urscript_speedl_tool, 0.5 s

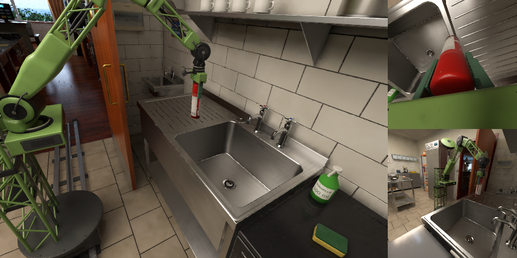R 44 386 1005, 0 100 0, -42 0 91, 56. Base. Camera 622, 4 52 85, 100 -7 0

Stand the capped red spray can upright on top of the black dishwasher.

speedl(in_tool([0.000, 0.000, 0.000, 0.00, 0.00, 0.00]), a=5)
rq_move(142)
set_base([0.001, -0.269, -0.209])
